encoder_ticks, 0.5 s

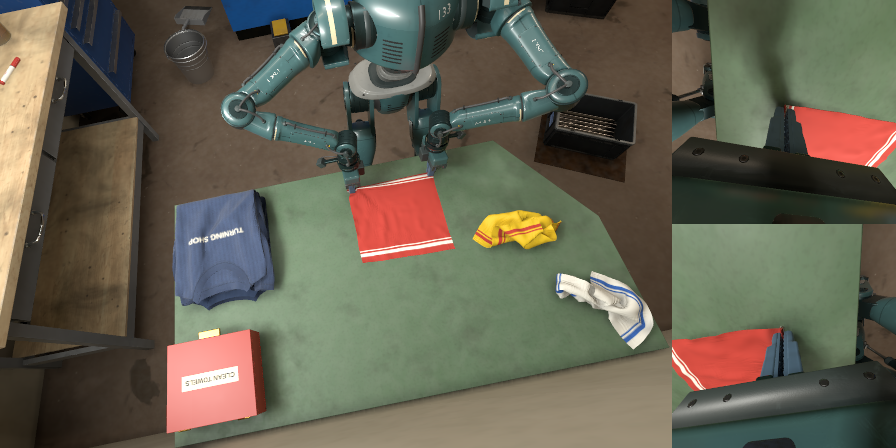R joints 72 61 -109 130 50 -67 -11, 325 -225 825, 16 1 -99, -99 1 -16, 3. L joints 80 21 -115 119 58 -73 17, 320 44 826, 15 -1 -99, 99 0 15, 3. Torso joints 425. Base. Camera 872 -294 1843, -39 -1 -92, 18 98 -8
2868,2745,804,3524,2617,1281,1926,3,2953,2283,743,3399,2705,1220,2240,3,425,0,0,2048

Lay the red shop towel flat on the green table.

2882,2740,781,3523,2619,1283,1933,6,2948,2279,740,3399,2706,1214,2244,5,424,0,0,2048
